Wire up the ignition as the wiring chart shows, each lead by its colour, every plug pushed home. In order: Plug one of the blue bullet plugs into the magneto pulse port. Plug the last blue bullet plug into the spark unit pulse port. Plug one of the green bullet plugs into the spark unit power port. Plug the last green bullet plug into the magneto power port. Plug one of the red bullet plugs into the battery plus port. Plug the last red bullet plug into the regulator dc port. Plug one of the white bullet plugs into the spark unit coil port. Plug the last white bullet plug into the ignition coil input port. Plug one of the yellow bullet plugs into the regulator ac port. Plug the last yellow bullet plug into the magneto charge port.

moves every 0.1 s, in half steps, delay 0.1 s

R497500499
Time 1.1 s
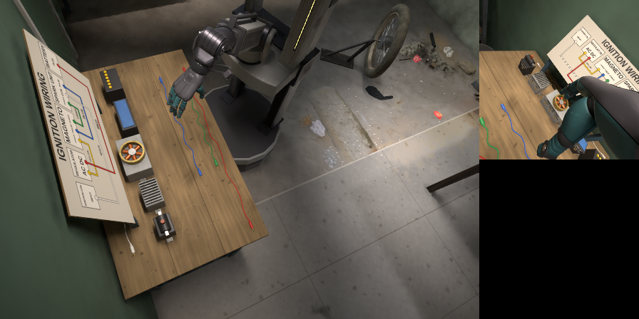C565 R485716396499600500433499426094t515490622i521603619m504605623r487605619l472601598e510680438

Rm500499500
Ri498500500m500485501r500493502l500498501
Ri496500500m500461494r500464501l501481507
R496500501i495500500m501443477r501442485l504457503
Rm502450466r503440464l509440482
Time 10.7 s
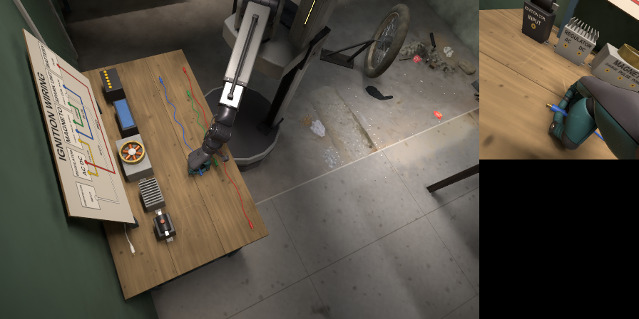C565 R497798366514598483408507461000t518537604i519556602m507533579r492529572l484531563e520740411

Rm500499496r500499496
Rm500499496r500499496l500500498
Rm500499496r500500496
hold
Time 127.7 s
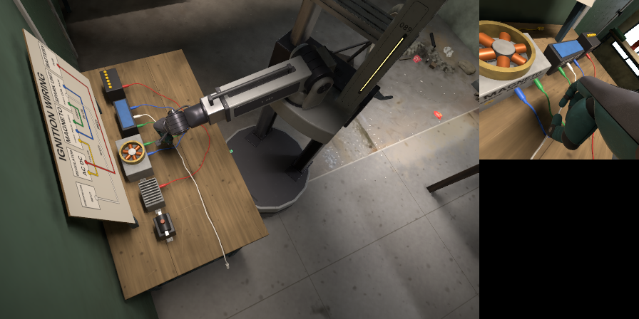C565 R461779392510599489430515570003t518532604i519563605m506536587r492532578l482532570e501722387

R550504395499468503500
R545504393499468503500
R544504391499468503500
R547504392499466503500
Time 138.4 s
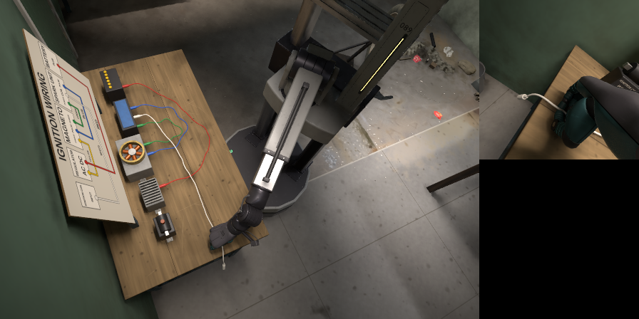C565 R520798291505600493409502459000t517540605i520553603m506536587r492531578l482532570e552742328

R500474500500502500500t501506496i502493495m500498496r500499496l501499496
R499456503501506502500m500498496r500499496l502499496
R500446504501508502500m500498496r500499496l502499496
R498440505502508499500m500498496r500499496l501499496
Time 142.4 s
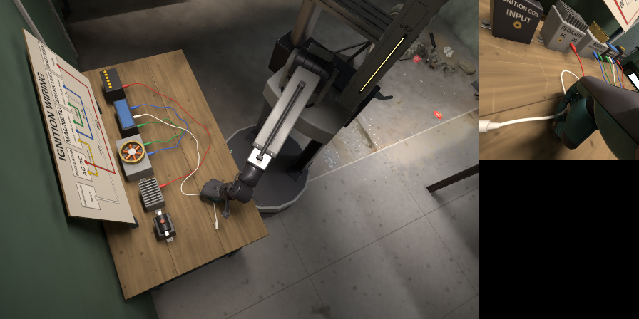C565 R509797338504600498410505544000t517540604i520550601m507532570r492529564l483531556e546739347

hold
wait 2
Rt500503498i500499499m500500503r500500502l501500503
Rt500497501i499507502m500501507r500500503l500500505
Rt500493500i498512503m500503514r500501509l500500510
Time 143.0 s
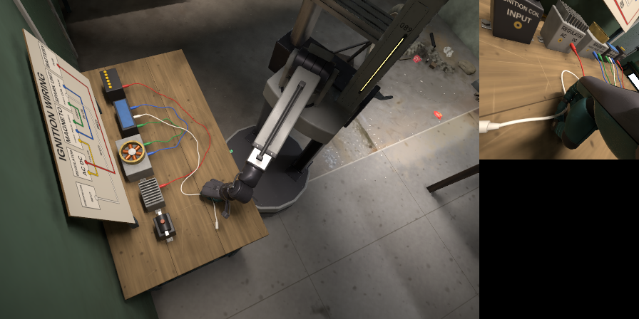C565 R509797338504600498410505544000t517540604i520551602m507532571r492528566l483531558e546739347

Ri498511503m500502509l499501511
Rt500495500
Rm499501503r500501503l500502505
Rr499501503
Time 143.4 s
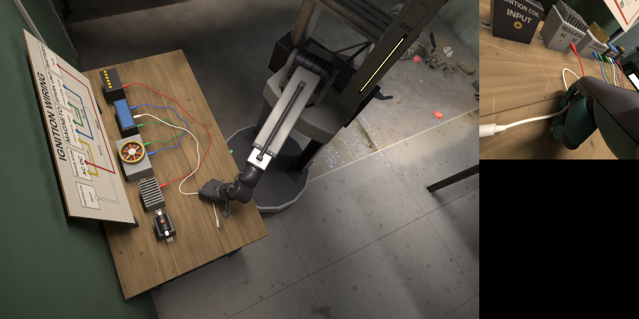C565 R509797338504600498410505544000t517533604i518563605m507534582r492530575l482531568e546739347

Rm500501503
Rm500501503r500501501
hold
Rm500501502
hold
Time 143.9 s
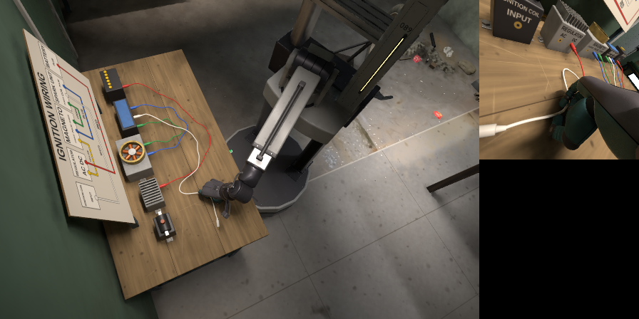C565 R509797338504600498410505544002t517533604i518563605m506536586r492531578l482533570e546739347

hold
R506502498500496500500
R510502498500492500500
R510496498
R506486498
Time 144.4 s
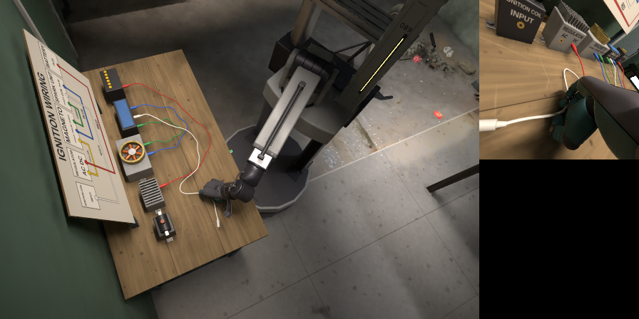C565 R510797338504600498409505541002t517533604i518563605m507536587r492531578l482533570e547739348

R504476494
R505470490499498498500
R502472476499490498500
R499478464497480499500
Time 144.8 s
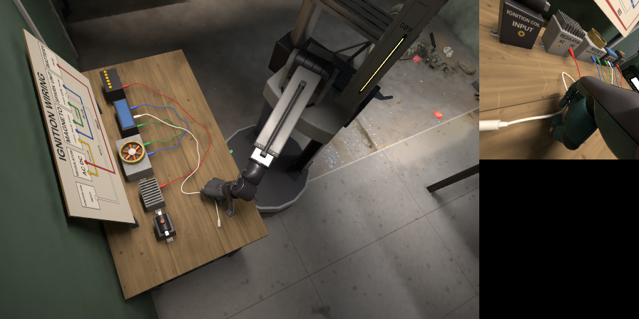C565 R511791336505600497408505539002t517533604i518563605m507536587r492531578l482533570e548735348

R499486458495472498500
R501490457493466498500
R501494457493466498500
R504498460495466498500
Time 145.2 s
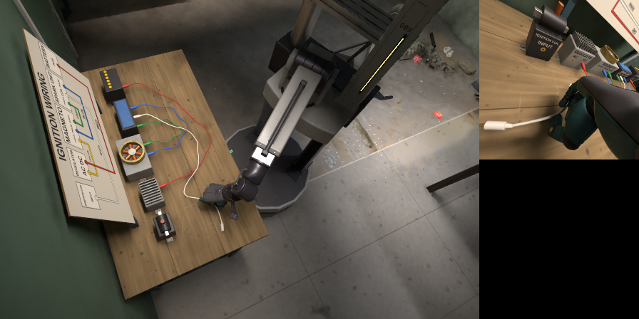C565 R511788328506600495402507519002t517533604i518563605m507536587r492531578l482533570e548731346

R505502462494466496500
R506504466494466496500
R507508467494466496500
R510512470494466496500
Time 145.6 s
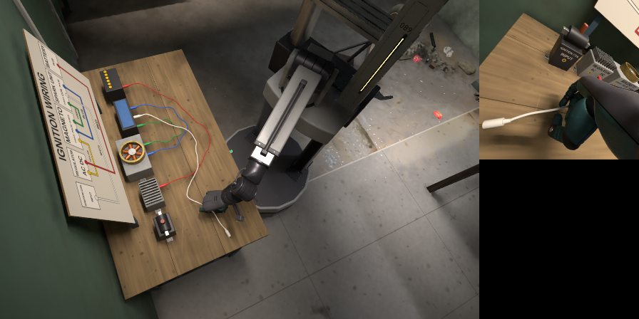C565 R512787321510599494401510494002t517533604i518563605m507536587r492531578l482533570e547730346

R512516474494466496500
R514518480493466494500
R515522484495470493500
R515522488496476495500
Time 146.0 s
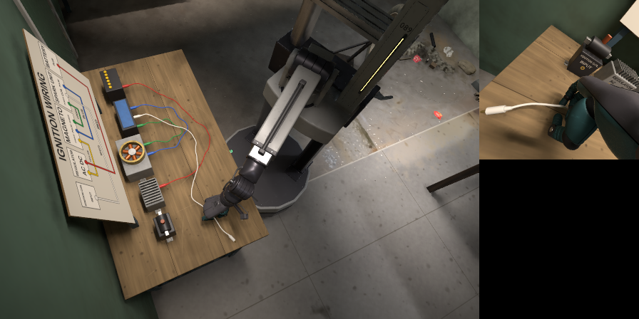C565 R515790316515599494405513470002t517533604i518563605m507536587r492531578l482533570e546732348

R510514492497486499500
R503506497500494500500
hold
hold
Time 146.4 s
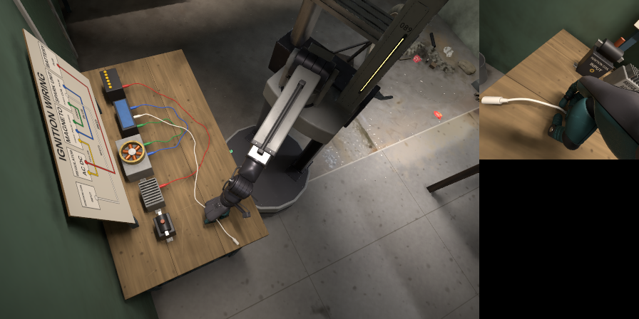C565 R516792315517598494409513461002t517533604i518563605m507536587r492531578l482533570e545734349

hold
hold
hold
hold
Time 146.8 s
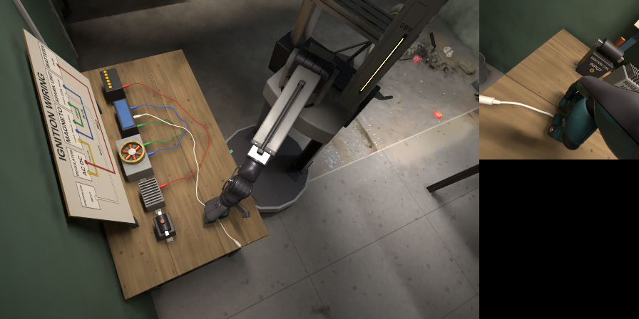C565 R516792315517598494409513461002t517533604i518563605m507536587r492531578l482533570e545734349

hold
R515486477497490499500
R532470456494480500500
R553472441492472501500
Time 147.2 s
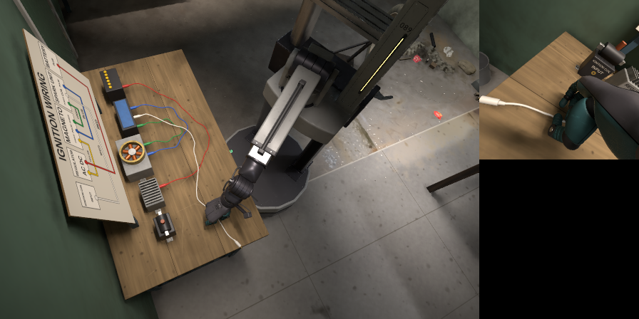C565 R518789313517598494411513457002t517533604i518563605m507536587r492531578l482533570e546733349

R568490438490466502500
R569512435489464500500
R562528438491466499500
R547534450493474498500
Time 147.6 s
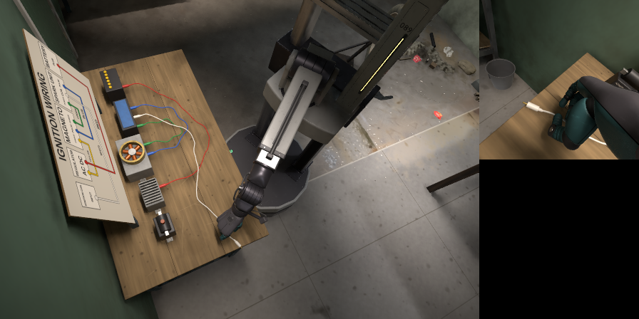C565 R531788300518598492423509437002t517533604i518563605m507536587r492531578l482533570e552731344

R534530466493482498500
R518520480
hold
hold
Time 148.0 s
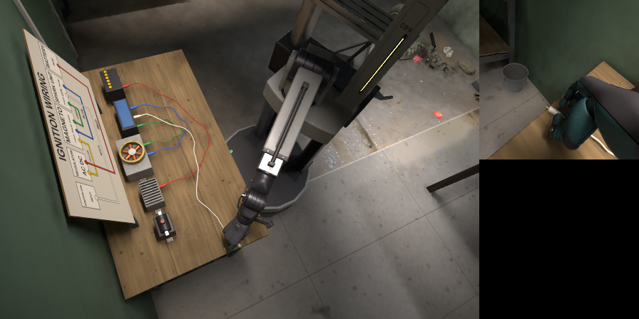C565 R537792294519598490430506428002t517533604i518563605m507536587r492531578l482533570e555736340

hold
R499516496500508500500
R497526493500514500500
R499528492
R500524496502504499500
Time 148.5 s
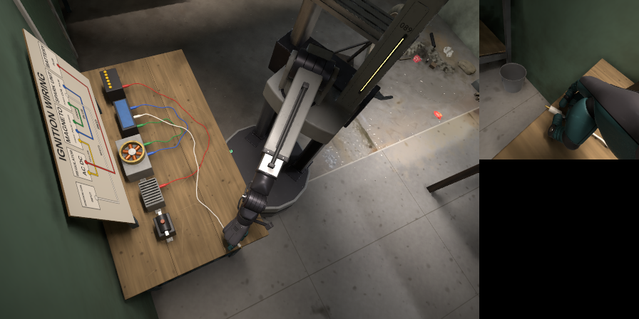C565 R537795294519598489427506432002t517533604i518563605m507536587r492531578l482533570e556739339

R501520497
R501514497
hold
R501506497
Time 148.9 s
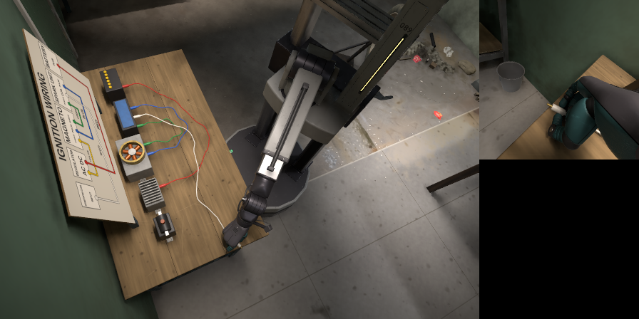C565 R537798293519598489426507433002t517533604i518563605m507536587r492531578l482533570e556741338

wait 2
Rt500503500i500497499
Rt500505500i501495499
hold
Ri500496499
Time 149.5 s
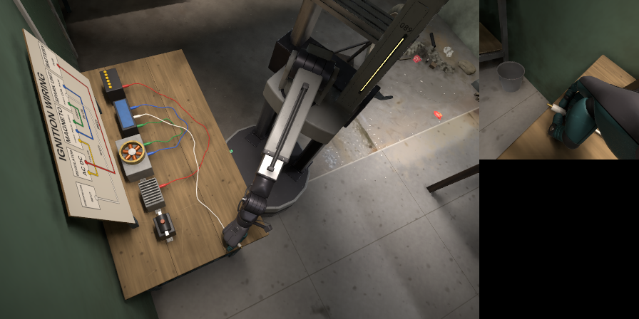C565 R537798293519598489426507433000t517535604i519561604m507536587r492531578l482533570e556741338

R499504498t501504497i501495497m500500498r500499498l501499499
R499506498t502510493i503489493m500498496r500499496l501499497
Rt502516489i503485489m500498496r500499496l501499496
Rm500498496r500499496l502499496
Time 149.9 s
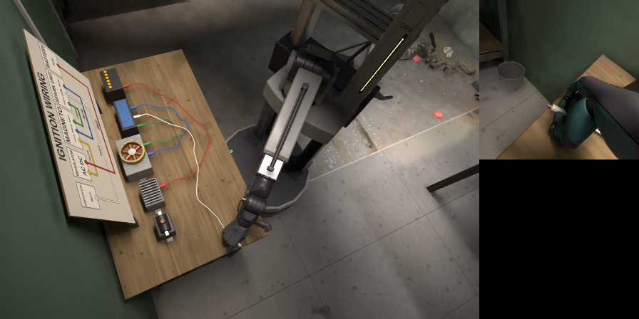C565 R537798293519598489426507433000t518537603i521558603m507536585r492531576l482532569e556741338

R501506497t502518488i499486491m500498496r500499496l502500496
Rt503518488m500498496r500499496l501500496
Ri502486492m500499496r500499496l501499496
Rm500499496r500499496l500499496
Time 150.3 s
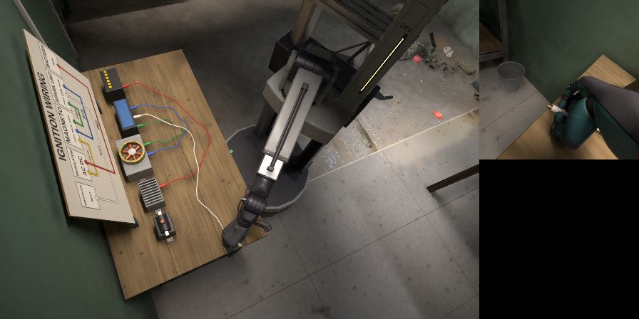C565 R537798293519598489426507433000t517537604i520556602m507533580r492530572l483531563e556742338

Rt504518487m500499496r500499496l501500496
Rm500499496r500499496
Rm500500496r500500496
hold
